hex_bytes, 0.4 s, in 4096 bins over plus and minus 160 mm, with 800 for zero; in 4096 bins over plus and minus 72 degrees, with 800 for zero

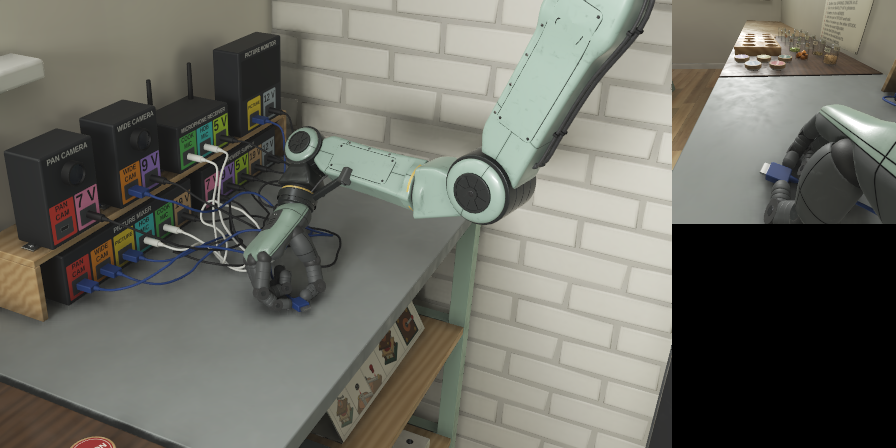R -45 709 1084, 32 85 -42, -80 0 -61, 8, tips 23 36 128, 24 73 131, 8 52 89, -13 48 80. Base. Camera 707, 1 46 89, 100 -2 0

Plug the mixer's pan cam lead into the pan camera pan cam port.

8057FE7FB800800800FFF82E96973D8516AA7228007FB7CF7FF7FF7CA800800800
